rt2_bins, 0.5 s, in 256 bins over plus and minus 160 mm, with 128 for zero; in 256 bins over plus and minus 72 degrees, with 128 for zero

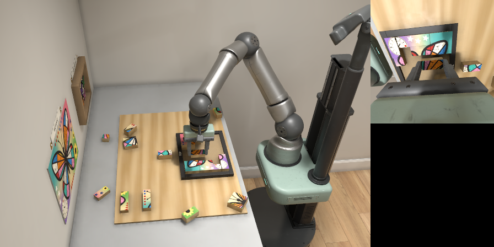R 437 110 68, 0 -1 -100, 100 0 0, 54. Base. Camera 597 1153 1066, -8 -77 -63, -100 10 1

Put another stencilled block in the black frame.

0 127 130 124 128 128 128 143 128 128 128
